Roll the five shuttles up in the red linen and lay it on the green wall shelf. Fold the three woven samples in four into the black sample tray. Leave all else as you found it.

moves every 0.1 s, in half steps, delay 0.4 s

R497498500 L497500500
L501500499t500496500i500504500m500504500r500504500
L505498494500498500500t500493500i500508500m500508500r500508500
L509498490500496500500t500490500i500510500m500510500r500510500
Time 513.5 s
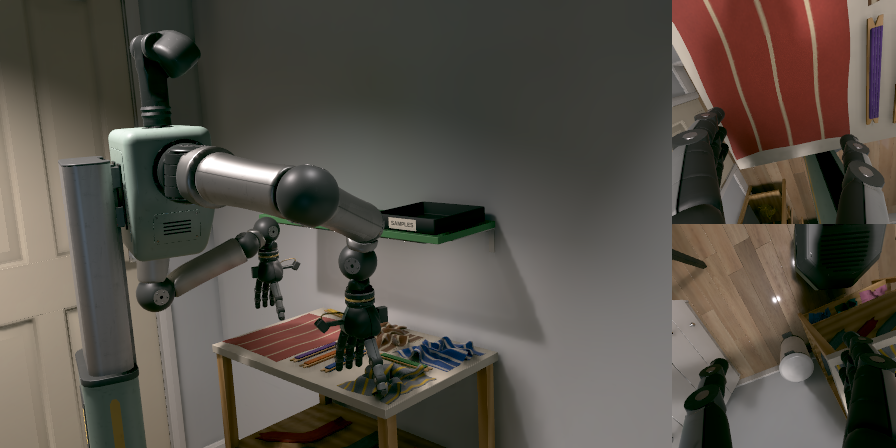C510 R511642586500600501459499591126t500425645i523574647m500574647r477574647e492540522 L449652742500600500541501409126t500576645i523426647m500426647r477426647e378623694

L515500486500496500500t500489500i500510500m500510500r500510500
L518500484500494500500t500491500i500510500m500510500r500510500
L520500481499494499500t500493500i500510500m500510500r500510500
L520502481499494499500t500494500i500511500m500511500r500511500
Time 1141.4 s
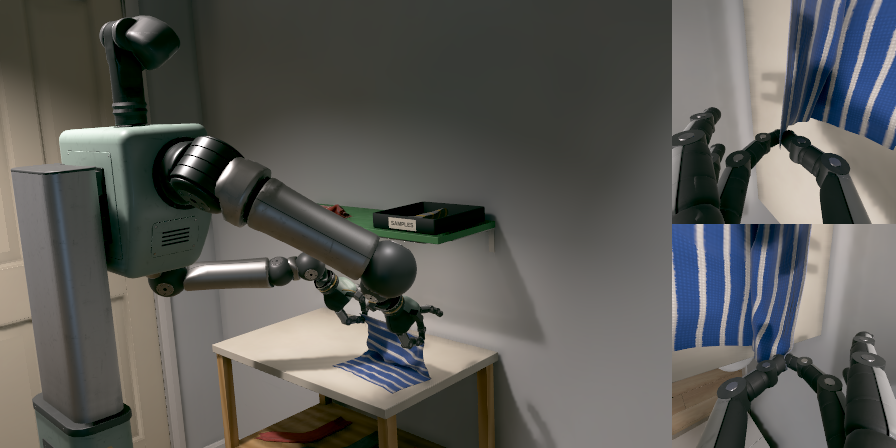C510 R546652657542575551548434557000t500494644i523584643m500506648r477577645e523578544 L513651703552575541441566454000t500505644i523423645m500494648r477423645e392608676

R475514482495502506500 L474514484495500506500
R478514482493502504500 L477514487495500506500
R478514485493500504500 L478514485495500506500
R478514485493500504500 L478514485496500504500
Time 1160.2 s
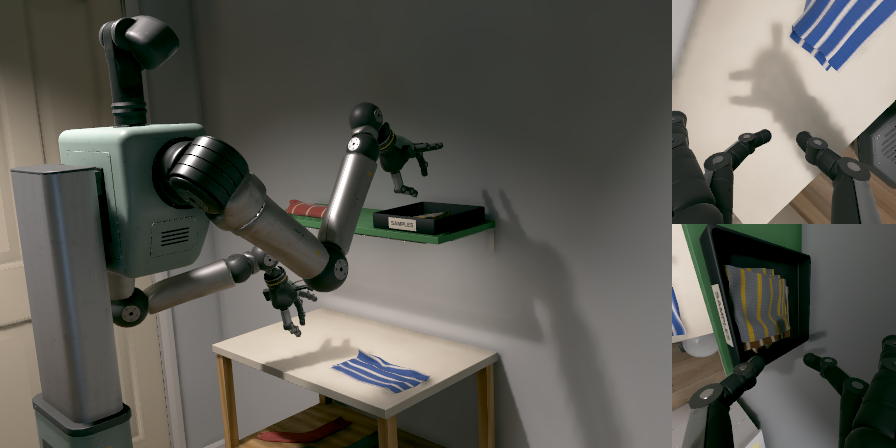C510 R549559671553568550550427547044t500469645i523602629m500530646r477602629e491594599 L470654706529592527477535409028t500523645i523398629m500478646r477397629e372619653

R455548472499500501500
R465562479496500504500
R471576481496500504500
R474588484495500506500
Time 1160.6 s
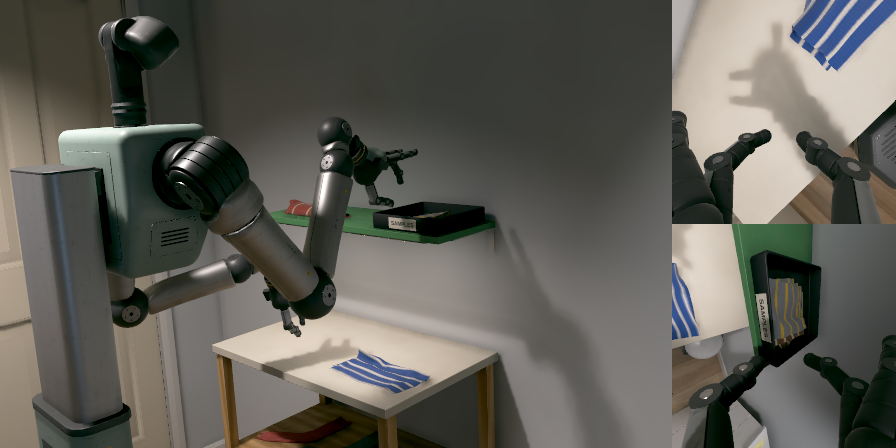C510 R533564662556564553546423544044t500468645i523602629m500530646r477602629e485604587 L470654706529592527477535409028t500523645i523398629m500478646r477397629e372619653

R477590484495500506500
R483586489496502507500
R486584495496504510500
R489578500498510517500
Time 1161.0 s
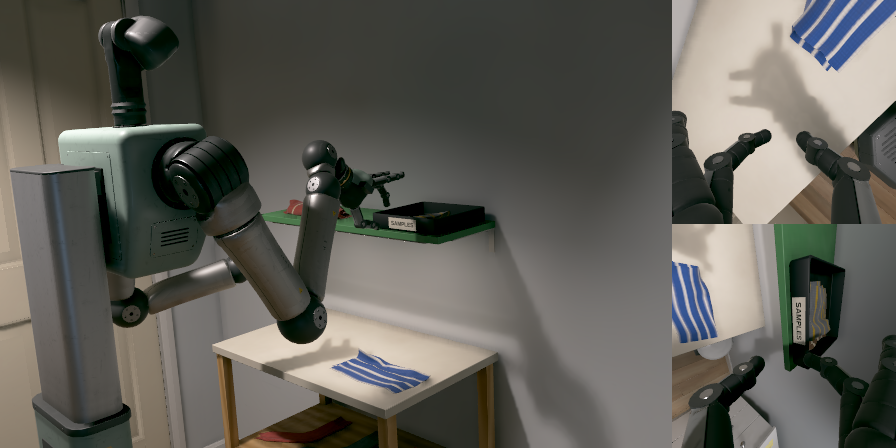C510 R526579657555566551548425545044t500468645i523602629m500530646r477602629e480612573 L470654706529592527477535409028t500523645i523398629m500478646r477397629e373619653

R490574505501518523500
R490572505499522524500
R492570503498522526500
R492568503500522527500
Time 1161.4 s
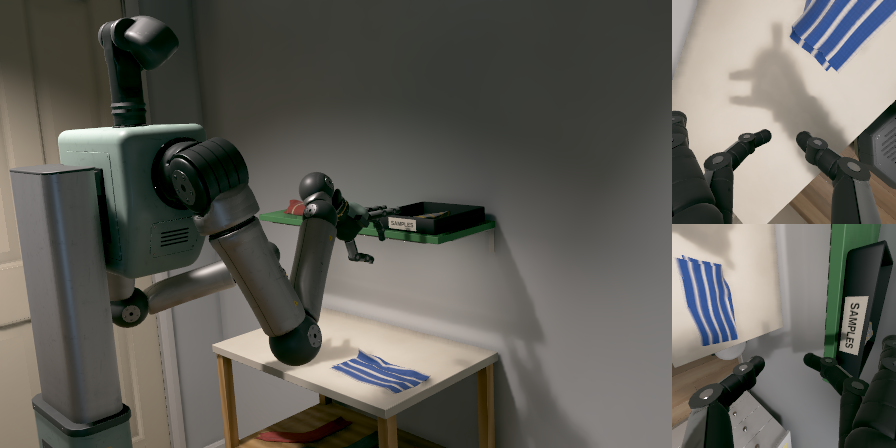C510 R523598655552572547554430547044t500468645i523602629m500530646r477602629e479614561 L470654706529592527477535409028t500523645i523398629m500478646r477397629e373619653

R493564504501522525500
R493558504499522524500
R495552506499522524500
R496546507499524521500
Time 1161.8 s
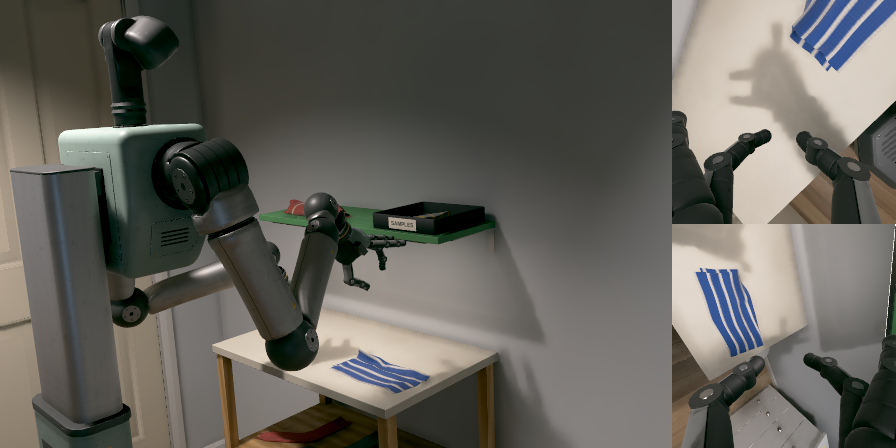C510 R521614656544581539574443536044t500468645i523602629m500530646r477602629e476616561 L470654706529592527477535409028t500523645i523398629m500478646r477397629e373619653

R496540507499528516500
R497536509499528516500
R500536511499528516500
R501532514499530516500
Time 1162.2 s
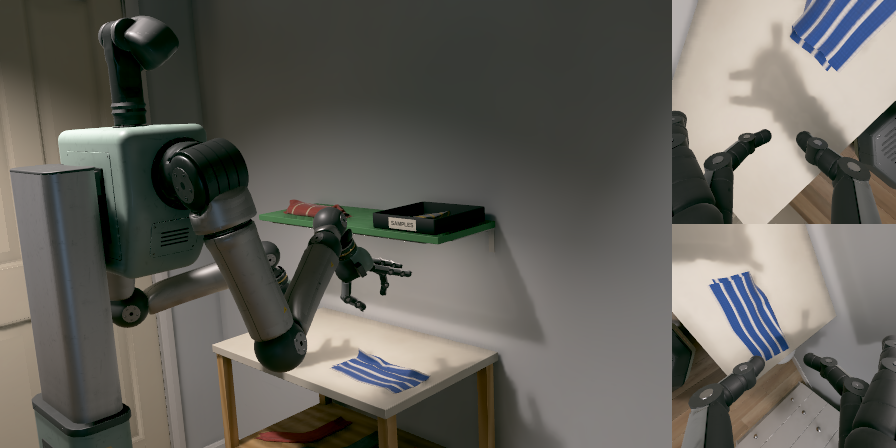C510 R519628658534588532588458522044t500468645i523602629m500530646r477602629e471616565 L470654706529592527477535409028t500523645i523398629m500478646r477397629e373619653

R502528513499530516500
R503528514501528517500
R505526515501528517500
R503526514499530516500
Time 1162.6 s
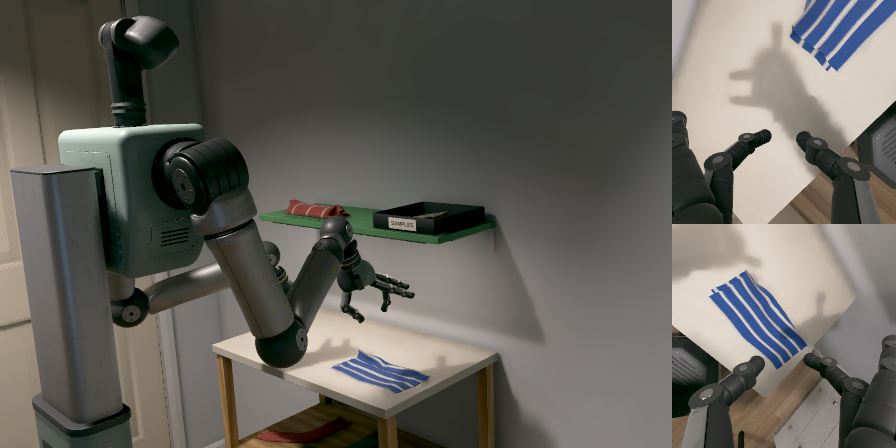C510 R519636660530593524595469502044t500468645i523602629m500530646r477602629e473615569 L470654706529592527477535409028t500523645i523398629m500478646r477397629e373619653

R503528514501530514500
R503528514501528514500
R503530514499528516500
R503530514499530516500
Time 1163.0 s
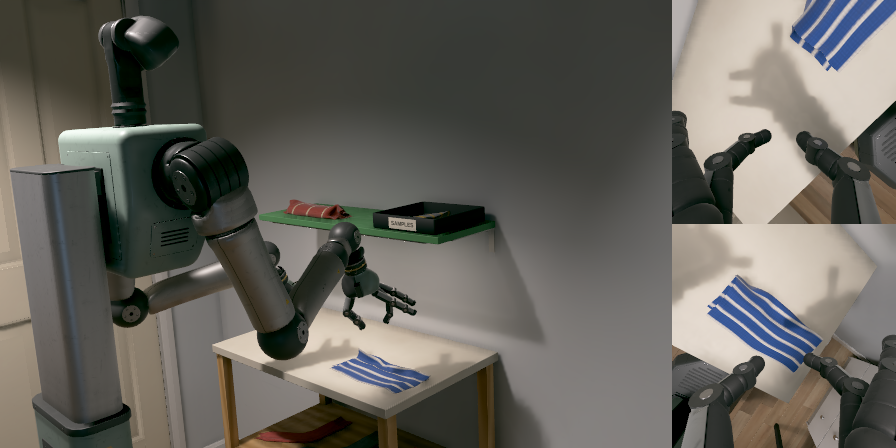C510 R520643663522596517596482480044t500468645i523602629m500530646r477602629e473613576 L470654706529592527477535409028t500523645i523398629m500478646r477397629e372619653

R503532511498530514500
R500534511496530510500
R500536508495530509500
R502536510496532510500
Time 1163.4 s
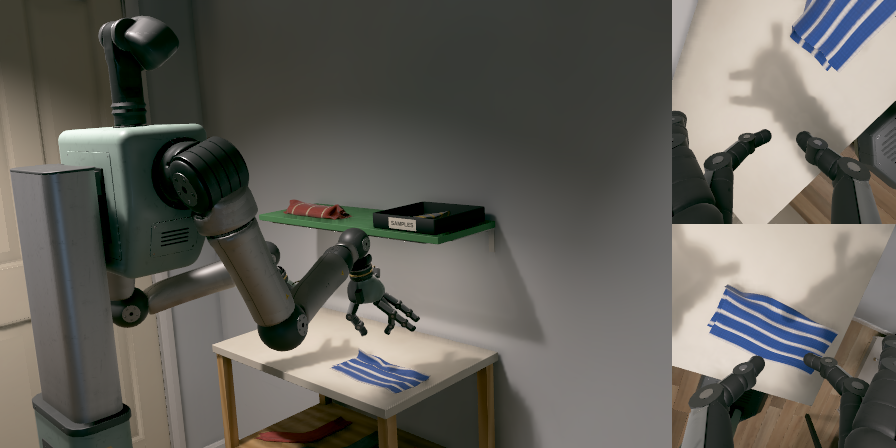C510 R521650667514598513591493459044t500468645i523602629m500530646r477602629e472611583 L470654706529592527477535409028t500523645i523398629m500478646r477397629e372619653

R502536510496530510500
R500530508495526509500
R499526507496522507500
R502518504499518504500
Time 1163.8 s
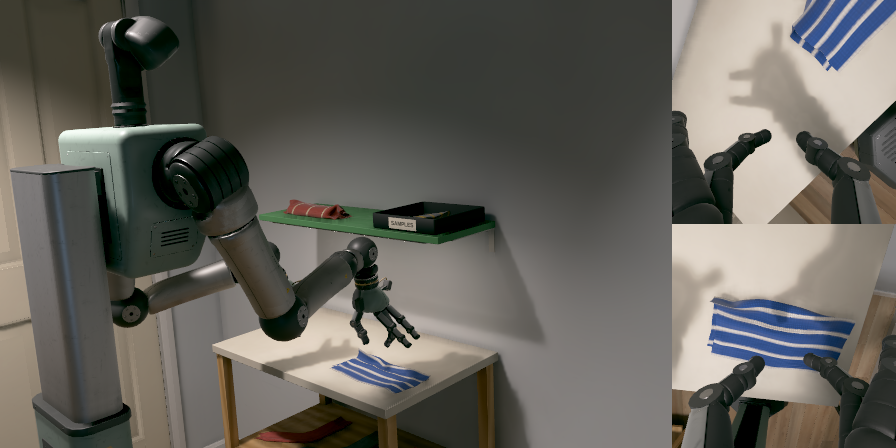C510 R521658669507600507579498439044t500468645i523602629m500530646r477602629e472608590 L470654706529592527477535409028t500523645i523398629m500478646r477397629e372619653

R499512501499512501500
R499504499499506501500
R499500499
hold
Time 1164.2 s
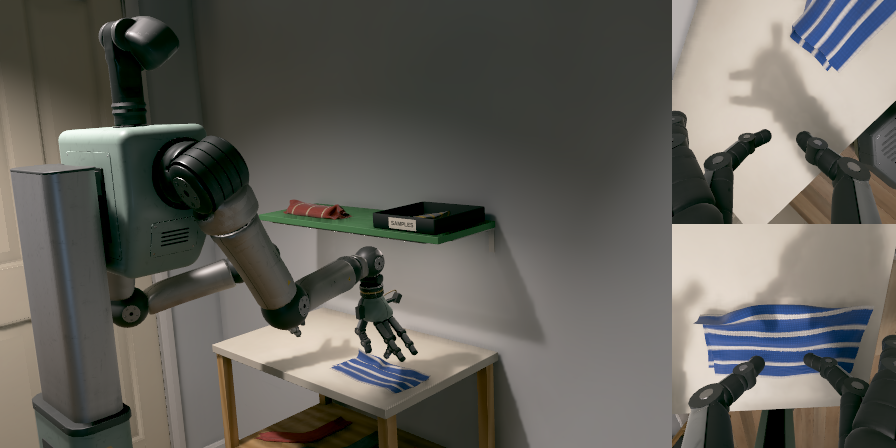C510 R521666671501600502566501425044t500468645i523602629m500530646r477602629e473605595 L470654706529592527477535409028t500523645i523398629m500478646r477397629e372619653

hold
R500502497
R500506497
R499510499
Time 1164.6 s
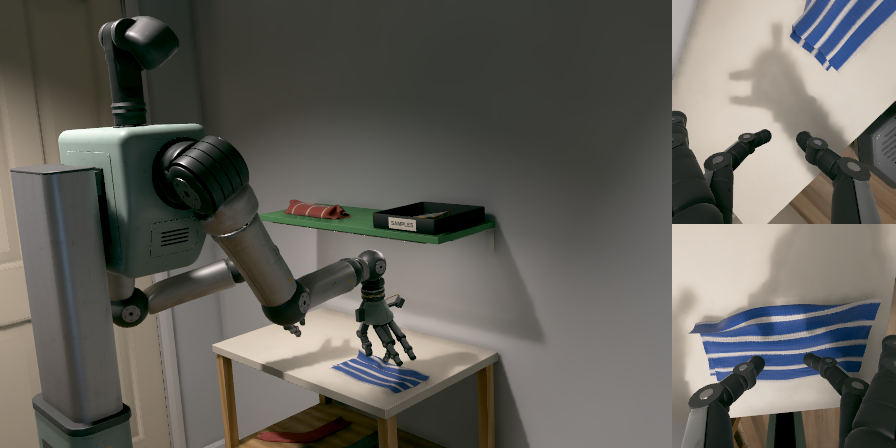C510 R521667672500600501563501422044t500468645i523602629m500530646r477602629e473605596 L470654706529592527477535409028t500523645i523398629m500478646r477397629e372619653

R499514499
R499516499500502500500
R499518499
R499516499
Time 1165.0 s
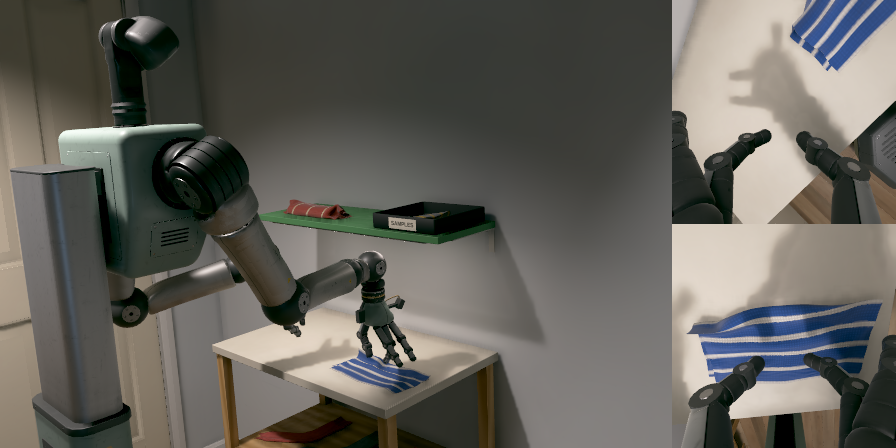C510 R521668672500600501563501422044t500468645i523602629m500530646r477602629e473605596 L470654706529592527477535409028t500523645i523398629m500478646r477397629e372619653

R499516499
R500514497
R500512497
R500508497
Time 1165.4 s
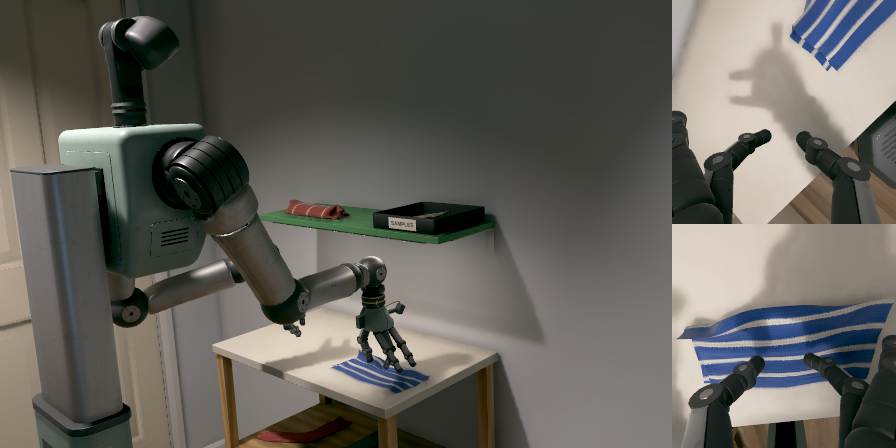C510 R521672672500600501562501422044t500468645i523602629m500530646r477602629e472604597 L470654706529592527477535409028t500523645i523398629m500478646r477397629e372619653

R500504497501502499500
hold
hold
R499500499
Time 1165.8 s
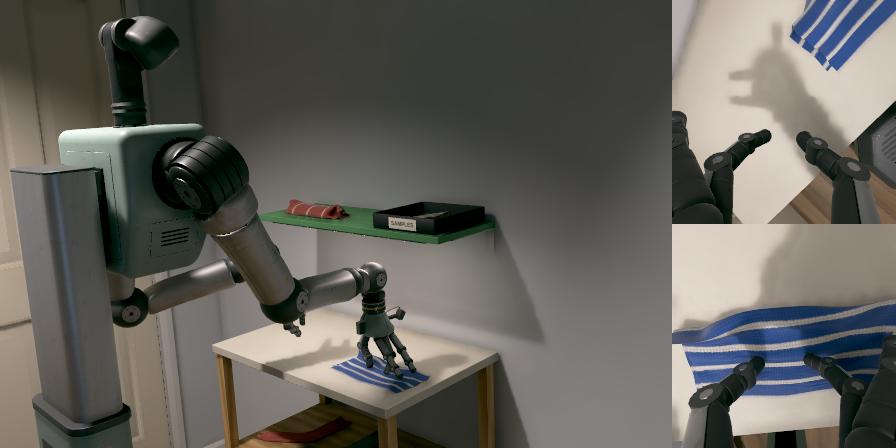C510 R521675672500600501562501422044t500468645i523602629m500530646r477602629e472604598 L470654706529592527477535409028t500523645i523398629m500478646r477397629e372619653

Rm500500501
hold
hold
R500502497
hold
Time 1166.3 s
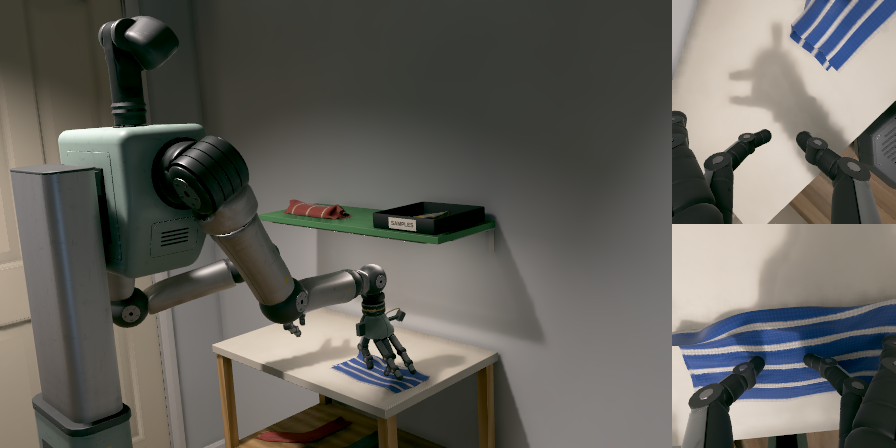C510 R521676672501600501562500421044t500468645i523602629m500530646r477602629e472604598 L470654706529592527477535409028t500523645i523398629m500478646r477397629e372619653

R500504497
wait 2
Rt500503500m500497500
Rt500504500m500495500
Rt500504500
Rt500504500
Rt500504500m500496500
Rt500504500m500496500
Rt500504500m500496500
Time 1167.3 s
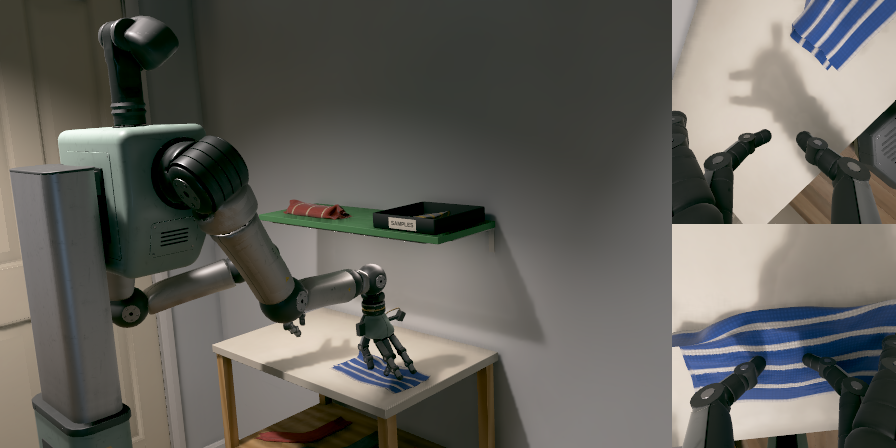C510 R521676672501600501562500421039t500471645i523602629m500528646r477602629e472604598 L470654706529592527477535409028t500523645i523398629m500478646r477397629e373619653

Rt500504500m500496500
Rt500504500m500496500
Rt500504500m500496500
Rt500504500
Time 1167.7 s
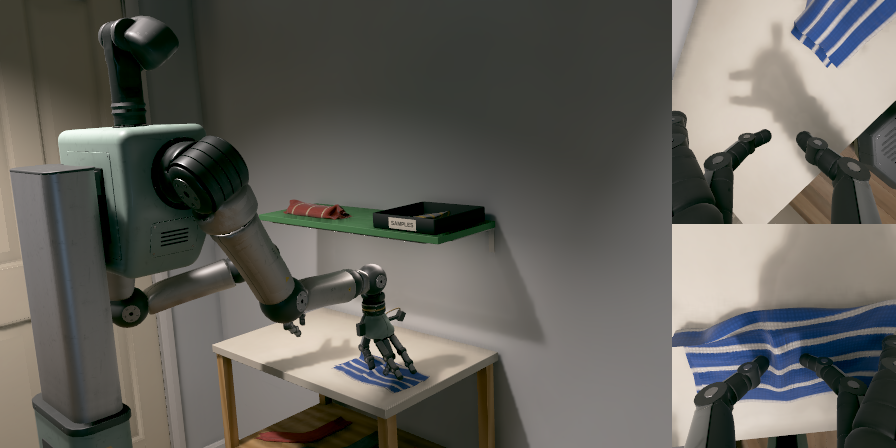C510 R521676672501600501562500421032t500475645i523602629m500525646r477602629e472604598 L470654706529592527477535409028t500523645i523398629m500478646r477397629e373619653

Rt500504501m500496501
Rt500504501
Rt500504500m500496500
Rt500505500m500495500
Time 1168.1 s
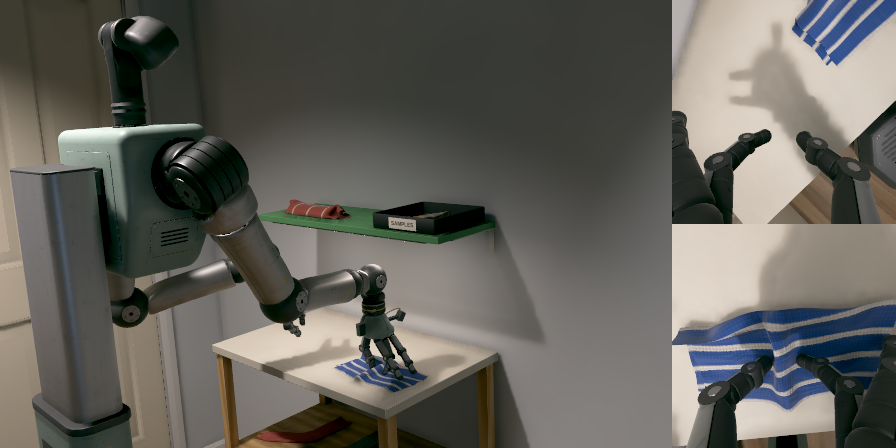C510 R521676672501600502562501421025t500478645i523602629m500521646r477602629e472604598 L470654706529592527477535409028t500523645i523398629m500478646r477397629e372619653

Rt500506500m500495500
Rm500495500
Rt500505500m500495500
Rt500505500m500495500
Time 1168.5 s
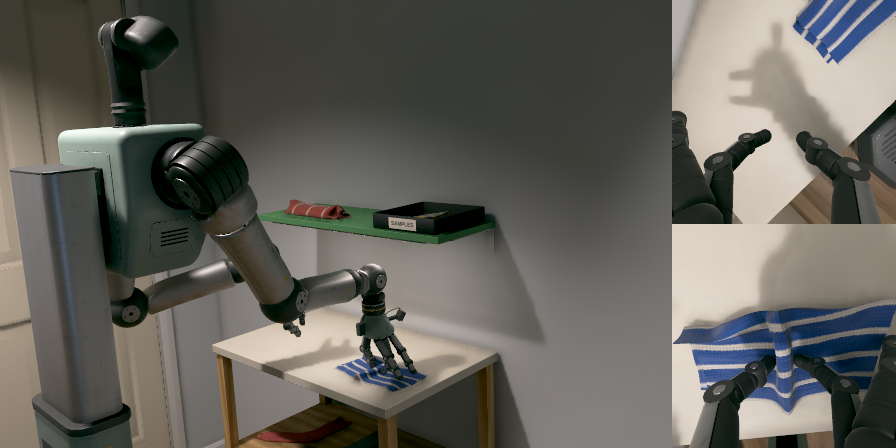C510 R521676672501600502562501421017t500482645i523602629m500517646r477602629e472604598 L470654706529592527477535409028t500523645i523398629m500478646r477397629e372619653

Rt500501500m500495500
Rt500502499m500498499
R498506496t500510496i500498502m500486494r500499501
Rt500518492i500494505m500475488r500496504
Rt500523489m500469482r500492506
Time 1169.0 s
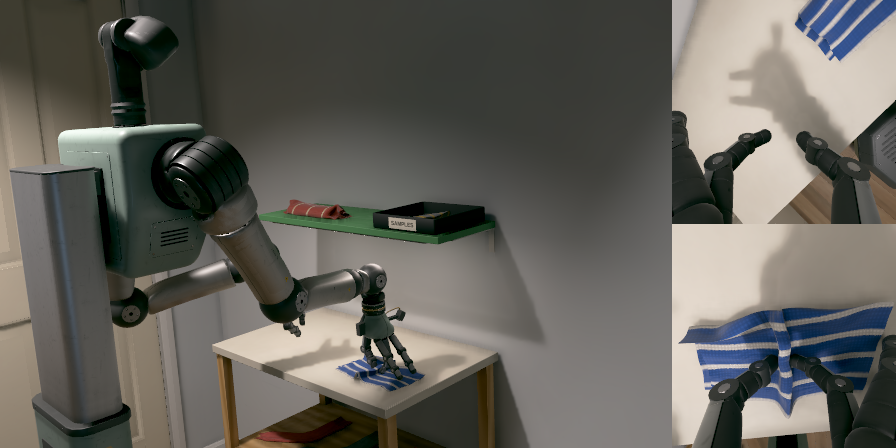C510 R521676672501600502562501421010t500486646i523602629m500513647r477602629e472604598 L470654706529592527477535409028t500523645i523398629m500478646r477397629e372619653

Rt500519490i500494505m500474484r500493506
Ri500494505r500494505
Ri500493505r500493505
Ri500493505r500494504
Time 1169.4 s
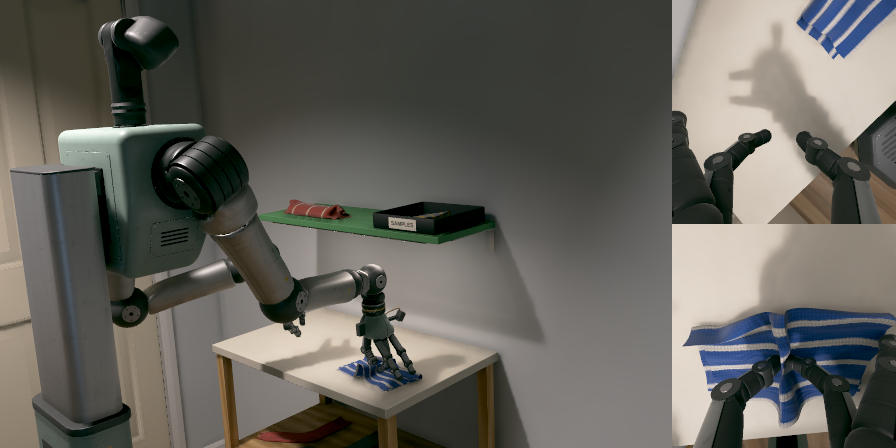C510 R521676672501600502562501421000t500490644i523598633m500508645r477598633e472604598 L470654706529592527477535409028t500523645i523398629m500478646r477397629e373619653

R498502496501500501500i500493504
Ri500493504r500496503
Ri500494503r500495503
Ri500494503r500497502
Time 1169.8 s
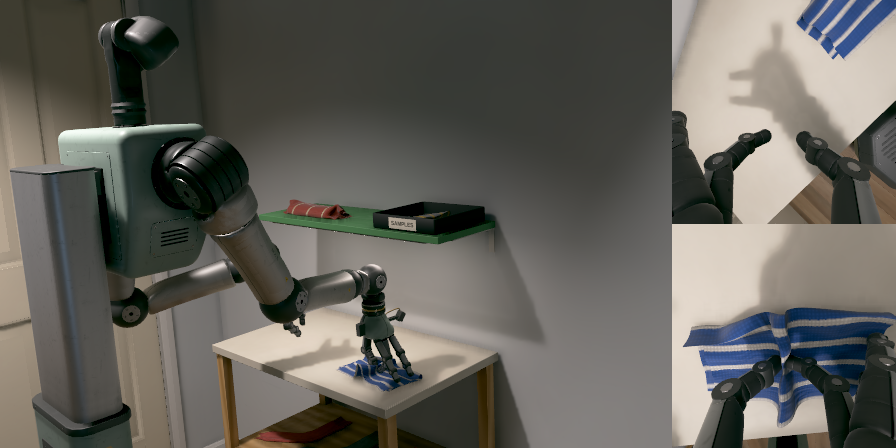C510 R521676672501600502562501421000t500490644i523591638m500508645r477590639e472604598 L470654706529592527477535409028t500523645i523398629m500478646r477397629e373619653

Ri500495503r500500499
R500502497501500501500i500495502r500499500
hold
Rr500495502
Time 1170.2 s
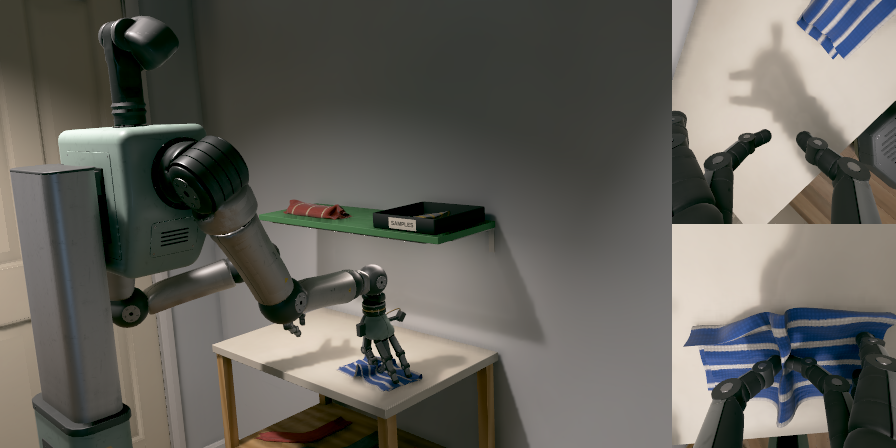C510 R521676672500600503562502421000t500490644i523583643m500508645r477585642e471604598 L470654706529592527477535409028t500523645i523398629m500478646r477397629e372619653

Ri500499500r500495502
R500502497501500501500r500495502
Rr500496502
hold
